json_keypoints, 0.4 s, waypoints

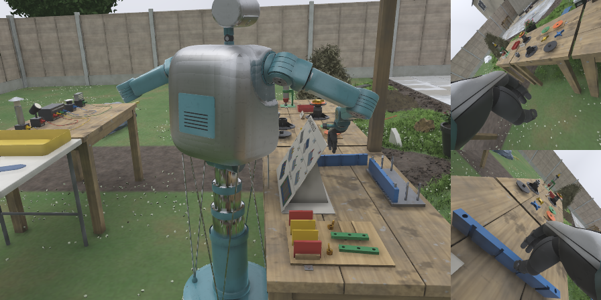R 507 -238 77, 0 0 -100, 79 61 0, 30, tips 15 24 125, 21 69 125, 4 69 125. L 302 479 268, -1 1 -100, -100 0 1, 24, tips 15 -27 124, 21 -66 125, 4 -66 125. Base. Camera -1071 -901 655, 72 61 -32, 63 -77 -4
{"right": {"points": [506.4, -237.7, 197.1, 486.9, -253.1, 77.1, 526.5, -222.5, 77.2], "thumb": [15.2, 24.0, 124.6], "index": [21.1, 69.1, 125.4], "middle": [4.2, 69.1, 125.4]}, "left": {"points": [303.0, 478.6, 388.5, 280.2, 479.2, 268.6, 324.5, 479.4, 268.4], "thumb": [14.9, -26.9, 123.9], "index": [21.0, -66.2, 125.3], "middle": [4.1, -66.3, 125.1]}, "base": [0.0, 0.0, 0.000]}

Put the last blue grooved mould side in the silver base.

{"right": {"points": [505.9, -238.7, 156.1, 486.3, -254.0, 36.1, 525.9, -223.5, 36.2], "thumb": [15.2, 24.2, 124.5], "index": [21.0, 69.1, 125.7], "middle": [4.2, 68.4, 124.9]}, "left": {"points": [303.0, 478.6, 388.5, 280.0, 479.2, 268.6, 324.7, 479.4, 268.4], "thumb": [14.7, -26.8, 123.9], "index": [21.0, -66.0, 125.2], "middle": [4.0, -66.2, 125.2]}, "base": [0.0, 0.1, 0.000]}
